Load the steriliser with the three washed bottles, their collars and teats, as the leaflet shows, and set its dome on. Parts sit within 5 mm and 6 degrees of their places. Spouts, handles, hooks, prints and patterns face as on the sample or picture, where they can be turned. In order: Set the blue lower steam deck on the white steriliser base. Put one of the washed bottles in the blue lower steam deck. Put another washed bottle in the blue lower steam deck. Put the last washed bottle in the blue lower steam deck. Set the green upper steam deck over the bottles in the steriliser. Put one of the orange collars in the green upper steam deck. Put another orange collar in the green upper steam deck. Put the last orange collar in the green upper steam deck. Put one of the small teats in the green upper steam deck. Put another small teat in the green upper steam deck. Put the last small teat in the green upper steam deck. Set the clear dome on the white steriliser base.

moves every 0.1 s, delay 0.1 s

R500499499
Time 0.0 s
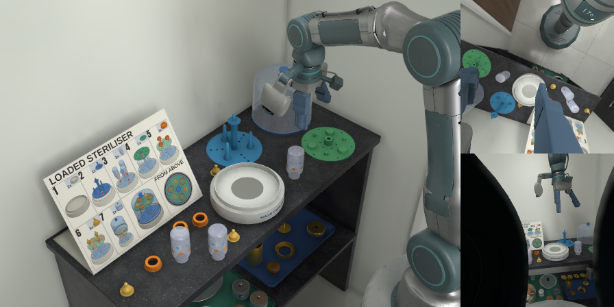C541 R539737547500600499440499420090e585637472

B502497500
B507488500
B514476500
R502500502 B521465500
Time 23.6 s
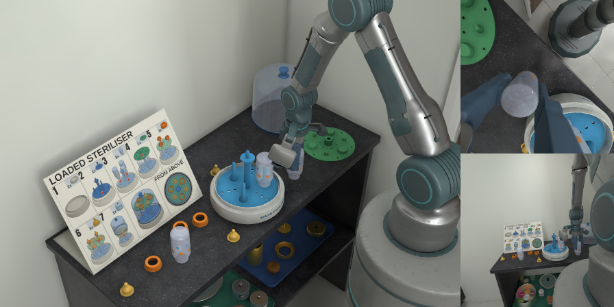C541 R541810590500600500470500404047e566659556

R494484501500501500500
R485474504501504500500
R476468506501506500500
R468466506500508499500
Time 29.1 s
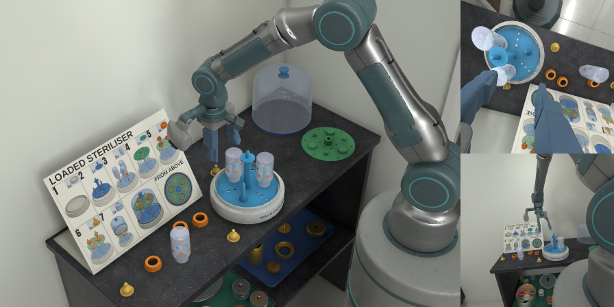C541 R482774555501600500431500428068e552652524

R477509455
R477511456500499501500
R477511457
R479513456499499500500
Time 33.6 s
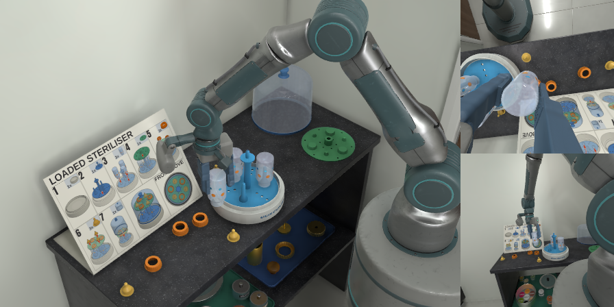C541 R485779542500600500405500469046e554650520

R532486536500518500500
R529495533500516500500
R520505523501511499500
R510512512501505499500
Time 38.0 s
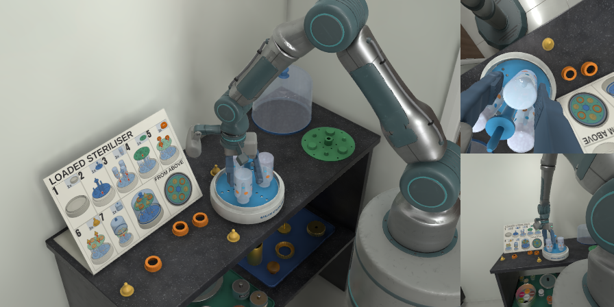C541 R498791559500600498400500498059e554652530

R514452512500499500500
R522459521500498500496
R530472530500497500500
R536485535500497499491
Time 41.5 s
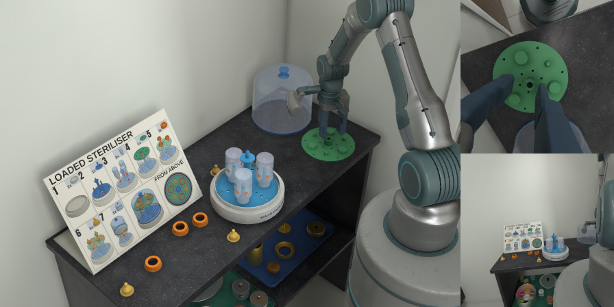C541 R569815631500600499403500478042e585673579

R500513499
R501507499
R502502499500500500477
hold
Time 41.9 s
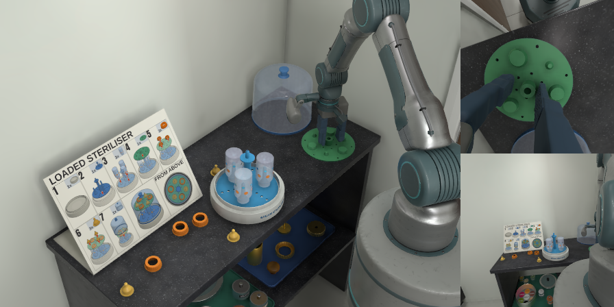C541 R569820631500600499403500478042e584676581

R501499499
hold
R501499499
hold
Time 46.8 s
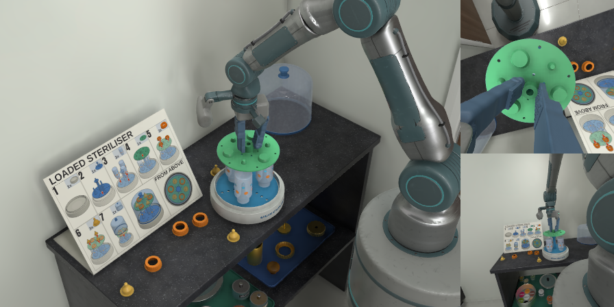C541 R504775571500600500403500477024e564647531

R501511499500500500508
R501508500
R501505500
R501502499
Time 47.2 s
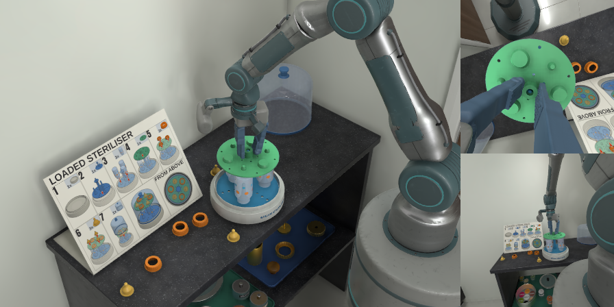C541 R504780571500600500403500477025e561649533

R501500499
hold
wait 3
R501499499500500501510
hold
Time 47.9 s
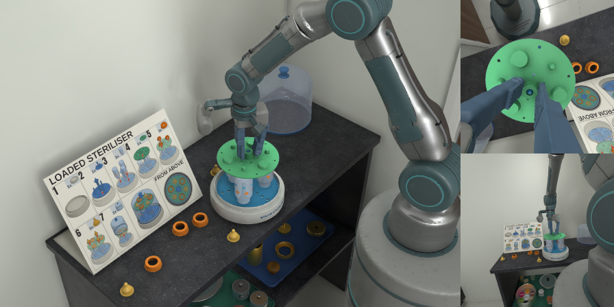C541 R504781571500600500403500477025e561649533

hold
hold
R501499500
hold
R500495499500501500500
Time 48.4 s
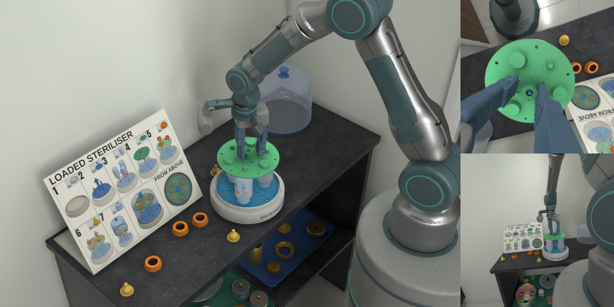C541 R504781571499600500403499477035e561649533

R497488498500502500500
R492482496500506501503
R486480492500511502500
R481483490499515503509
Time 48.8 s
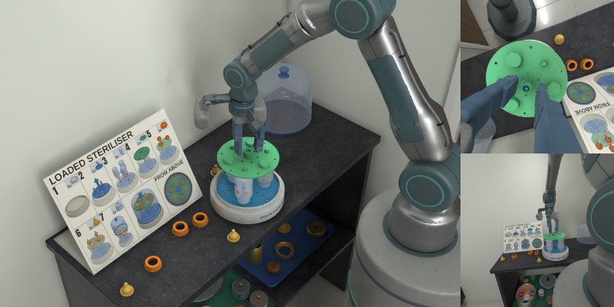C541 R501775569498600500401498487038e563647530

R479490489499517503500
R479496489500518503508
R479499488500518503500
R479501489500517504500
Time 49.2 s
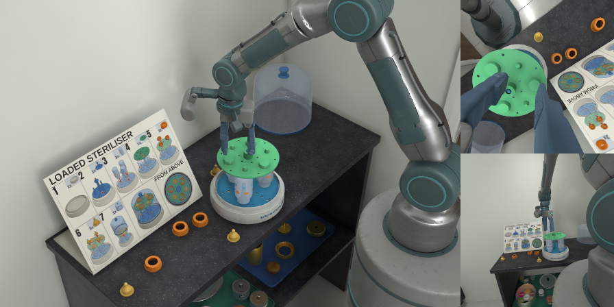C541 R491773564494600500401494513052e560648528

R479503489501517504500
R479505489501518503500
R479508489501518503500
R480511490501517504500
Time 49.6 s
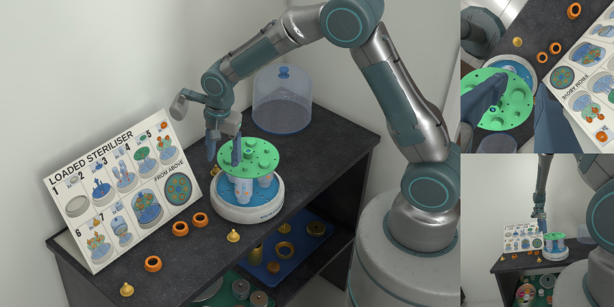C541 R482775560490599504408490539052e555650526

R480514490501517504500
R480521490502517503500
R480530490502516503500
R484539492501513502500
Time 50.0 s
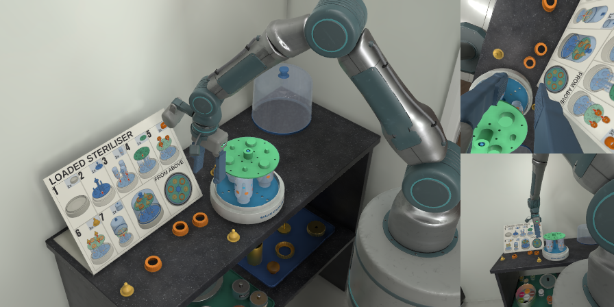C541 R473785555488599509421485560052e546656524

R490545495501509502500
R495548497501505502500
R499547499500502501500
R501539500
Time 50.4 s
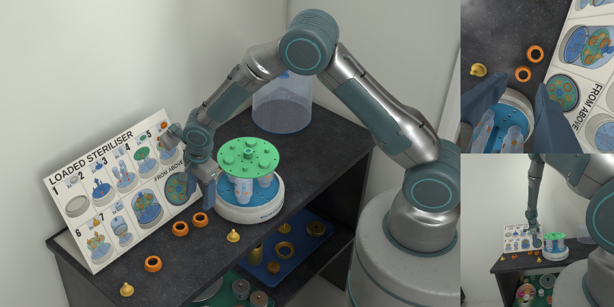C541 R469806554488599511428483567052e535668527

R502528500
R502515500
R501506500
R501501500
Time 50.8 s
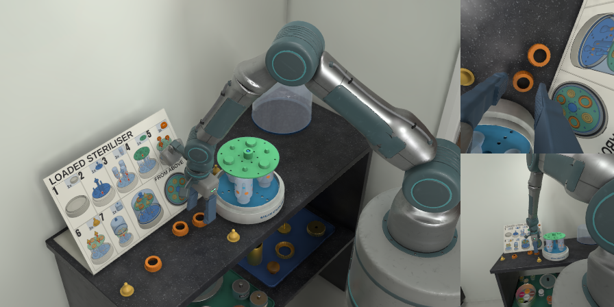C541 R469815554487599511428483567052e531673528

hold
hold
R502505500
R503511500501499500500
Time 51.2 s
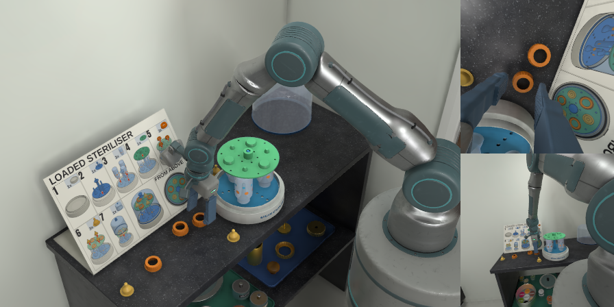C541 R469816554487599511428483567052e530674528

R502513501
R501510500
R502506499
R502501499500500500485
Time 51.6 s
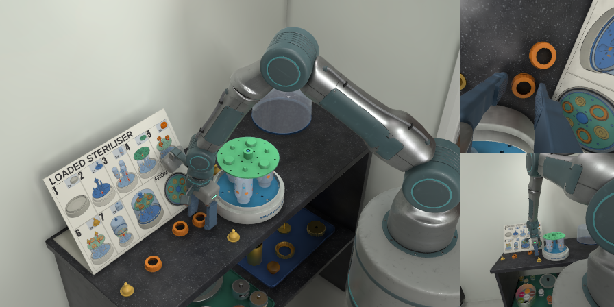C541 R470821554488599512427483566052e528677529

R503499499
hold
hold
hold
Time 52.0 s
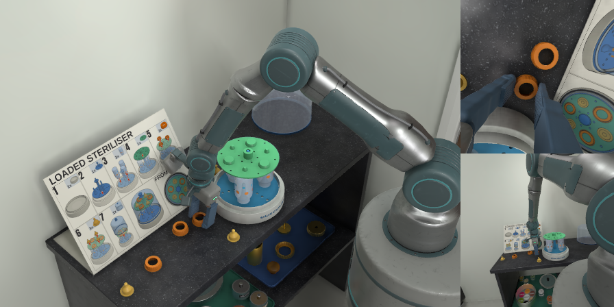C541 R470821554488599512427483566040e528677529

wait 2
R501491500
R502481500
R502466500
R503456500
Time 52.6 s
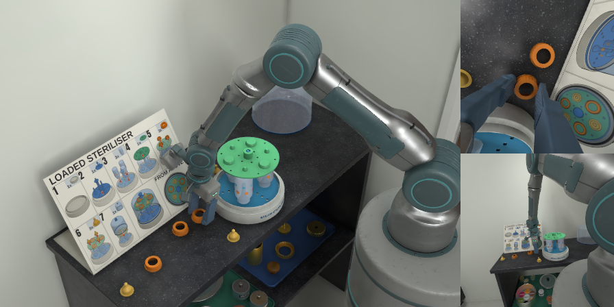C541 R470813554487598512427483566040e532672527

R504449502500498500500
R505447504500496500500
R508447507499493500500
R512449509499491499500
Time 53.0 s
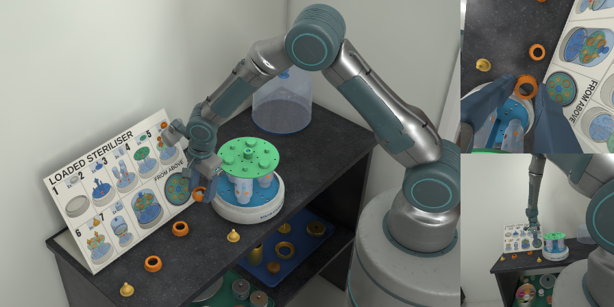C541 R472791555486598511423483562040e543659525

R516455513500487499500
R519462515500484500500
R521471517500483500500
R521479517500482499500
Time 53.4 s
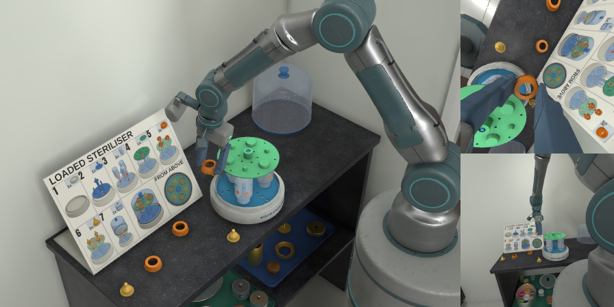C541 R478776560485598508413483546040e553651525

R521487517500482499500
R520491517500482500500
R521493517500482500500
R521494517500482499500
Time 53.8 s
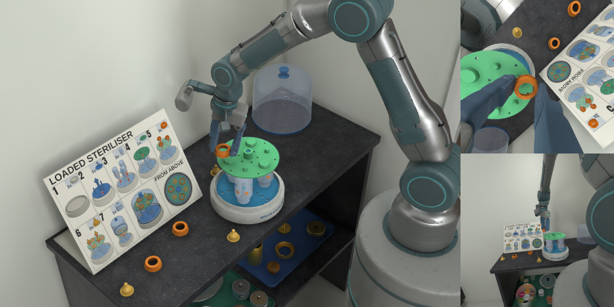C541 R486771568483599503404483521040e561647528

R521495517500482499500
R520496517500482499500
R521497516500482499500
R521499516500482500500
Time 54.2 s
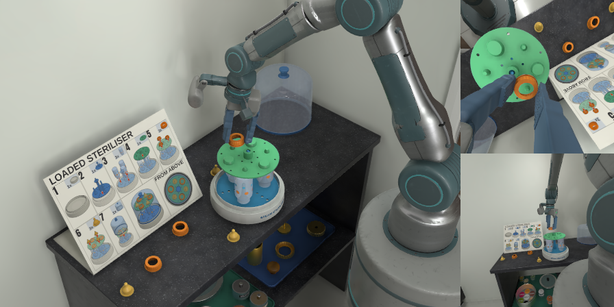C541 R496769576484599498402484491040e566646532

R521503516501482499500
R520507515501483499500
R515512512500487499500
R509514507500492500500
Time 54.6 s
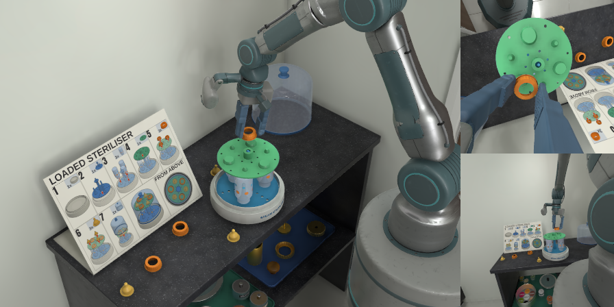C541 R504773583485599494407484468040e568647537

R504510503
hold
R501499498500500500500
hold
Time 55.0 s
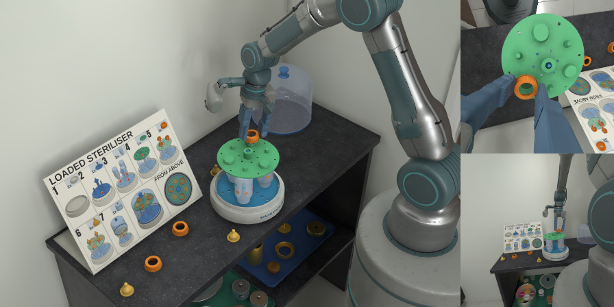C541 R505775584485599494408484465040e567648539

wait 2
R501503499
R500507499
R500509499500499499500
R501508499500500499500
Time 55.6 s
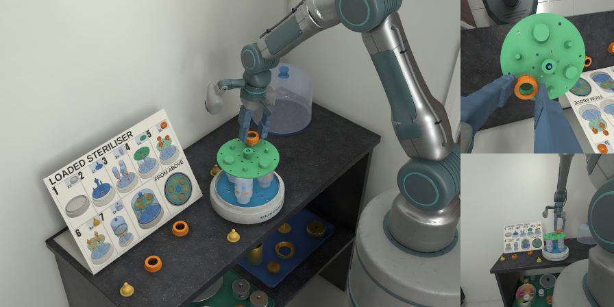C541 R505778583486599494408484465040e566650540

R503505499500505500500
R504502499500508501500
hold
R500499500501500500500
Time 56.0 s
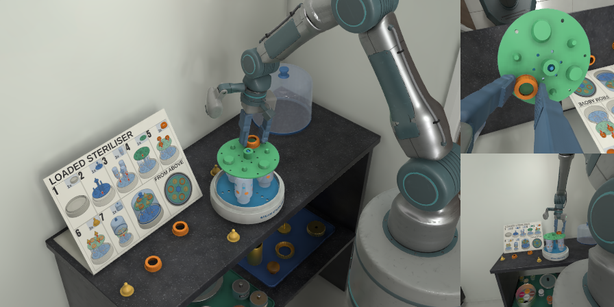C541 R506780583485599494406484471040e566650540

hold
R499499499500499500500
hold
R501499499
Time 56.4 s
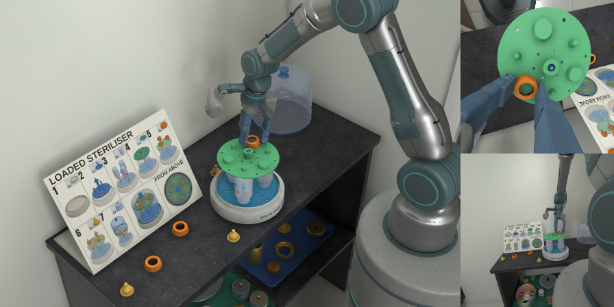C541 R505780583486599495406485470040e565650540

R501499499500500500508
hold
hold
hold
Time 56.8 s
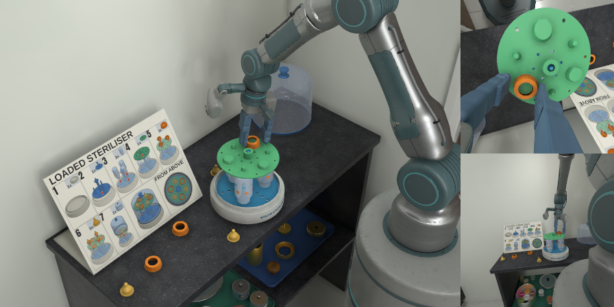C541 R505780583486599494406485470048e565650540

R501498499
R498491498
R494483495
R485477486
R476476477500500500504
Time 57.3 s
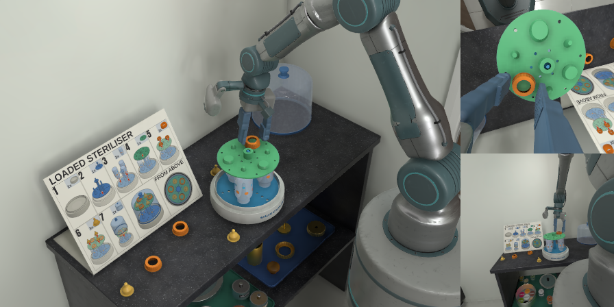C541 R504777583486599495406485470048e566649539

R468482470
R463492466500500501506
R460500465
R460505465
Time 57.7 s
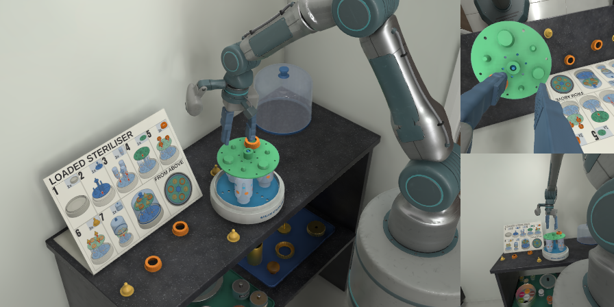C541 R489770569485599495406485470054e561649530

R462509465
R463513465
R465518467
R466524470499500502500
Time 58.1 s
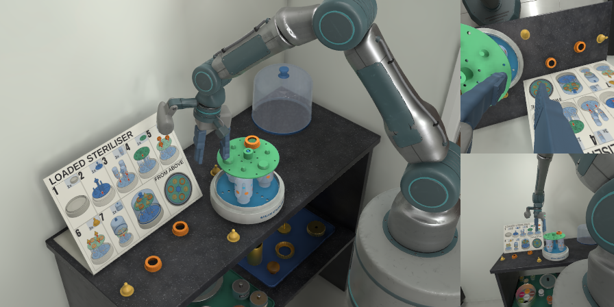C541 R472775554486599495406485470054e549654526

R470531473
R475537477
R481543482
R485547487
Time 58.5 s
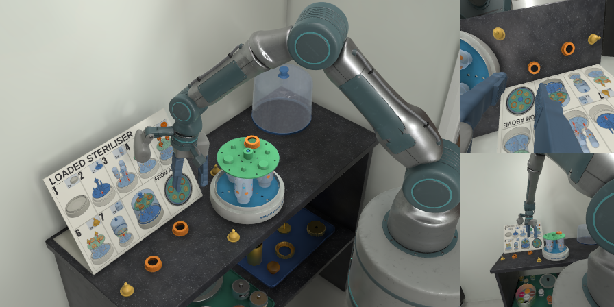C541 R459790543485599494406484470054e536665524

R491547491
R495544495
R499534498
R501523500
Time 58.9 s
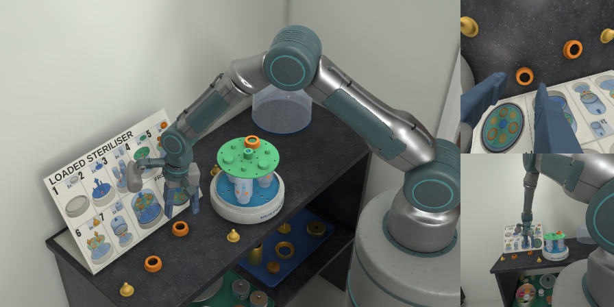C541 R455810539485599494406484470054e527677525

R501511500
hold
R501499500
hold
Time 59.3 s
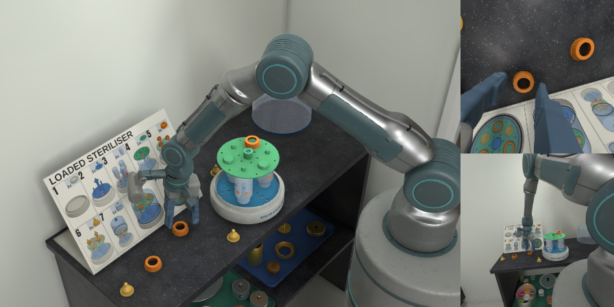C541 R455815539484599494406483470054e526679525

hold
hold
hold
R502498501
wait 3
R501505501
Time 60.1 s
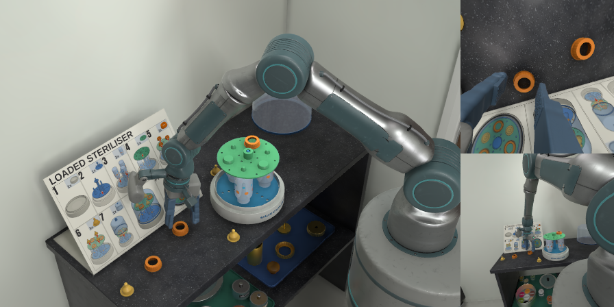C541 R455815540484599494406483470054e526679525

R501511501
R501513500
R501510500
R503506500
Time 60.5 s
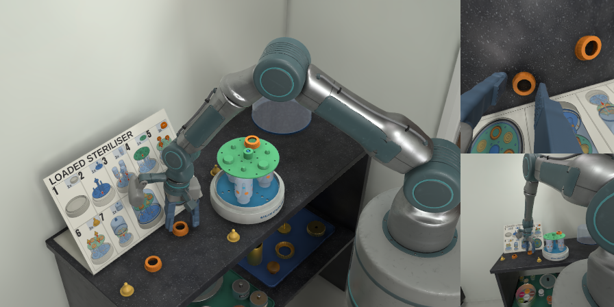C541 R455819540484599494406483470054e524681526

R503501501500500501484
R503499501
R503498501500500500500
R502499500
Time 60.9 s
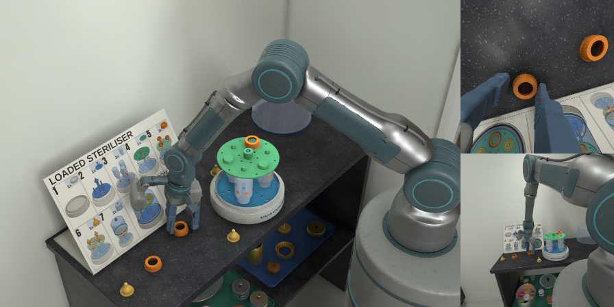C541 R456821540484599494406483470040e524682526

hold
hold
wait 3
R501491500
R502481500
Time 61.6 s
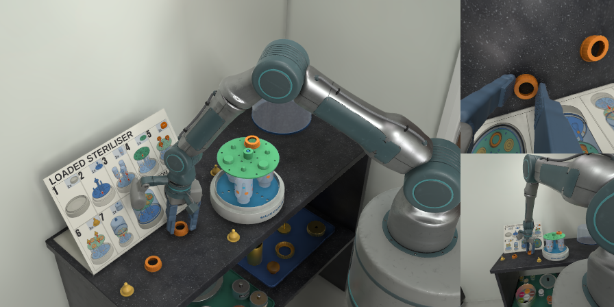C541 R456821540484599494406483470040e524682526

R504467501
R507458502
R511452504
R514451505
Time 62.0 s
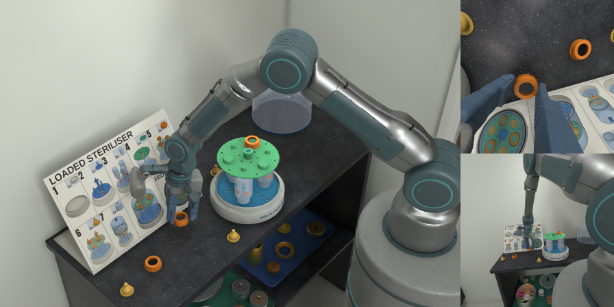C541 R457809540484599494406483470040e529674525

R520452507
R525455509
R531459511
R535464512500500499500
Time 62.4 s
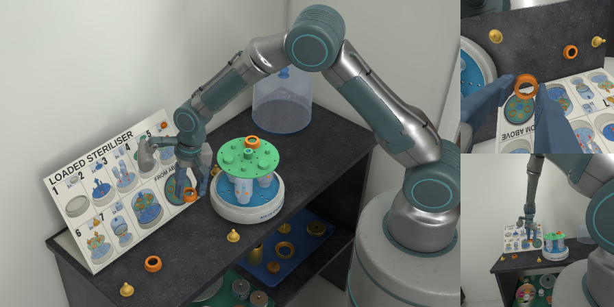C541 R466787544483598494406483470040e545657524

R540469514
R542474515
R545479516
R547483517
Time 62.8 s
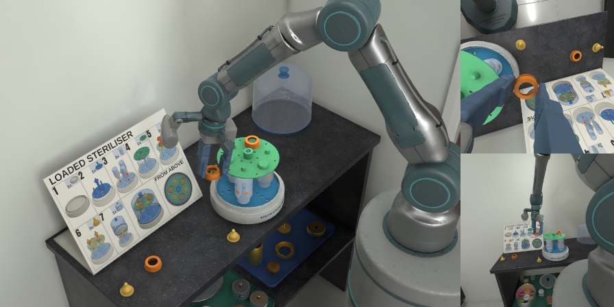C541 R483774550484599494406483470040e561646523

R548486517
R548490517501500498500
R545499516
R540507514
